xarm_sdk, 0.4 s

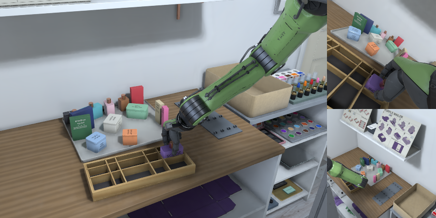R 246 -472 59, 1 0 -100, 1 -100 0, 32, tips 16 25 125, 21 72 126, 4 72 126, -10 40 66. Base. Camera 626 266 662, -37 -79 -48, -91 41 2
arm.set_servo_cartesian([246.3, -471.6, 59.4, -179.8, -0.3, 0.4])
arm.set_gripper_position(287)
arm.move_thumb(15.8, 24.6, 124.8)
arm.move_index(21.2, 72.4, 125.8)
arm.move_middle(3.7, 71.5, 126.0)
arm.move_ring(-10.2, 40.1, 66.1)
base.move(0.0, 0.0, 0.0)

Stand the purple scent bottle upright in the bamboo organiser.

arm.set_servo_cartesian([246.5, -471.8, 59.4, -179.7, -0.3, 0.4])
arm.set_gripper_position(384)
arm.move_thumb(13.7, 15.5, 124.8)
arm.move_index(21.2, 77.4, 125.8)
arm.move_middle(3.7, 75.5, 126.0)
arm.move_ring(-10.2, 40.1, 65.8)
